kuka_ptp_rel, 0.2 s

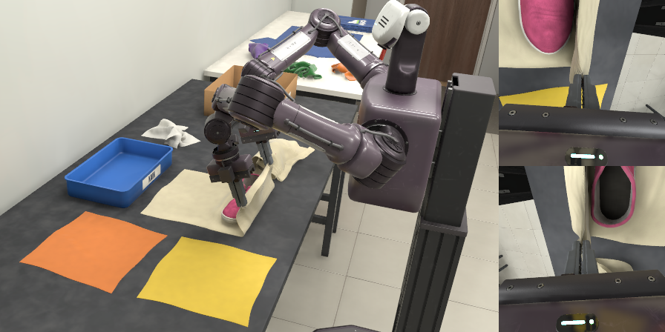R joints 123 26 -123 105 -72 43 72, 396 -122 109, -35 0 -94, 94 0 -35, 3. L joints 121 27 -123 105 -73 41 70, 399 129 103, -35 0 -94, -94 0 35, 2. Torso joints 635. Base. Camera 45 1334 845, 24 -86 -45, -95 -30 6

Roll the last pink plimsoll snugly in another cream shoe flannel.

R: PTP_REL {A1 -1.70, A2 -4.71, A3 -3.19, A4 -8.48, A5 -1.48, A6 5.80, A7 -6.36}
R: GRIP(0.0)
L: PTP_REL {A1 -1.17, A2 -5.81, A3 -4.91, A4 -9.13, A5 0.48, A6 6.65, A7 -5.99}
L: GRIP(0.0)
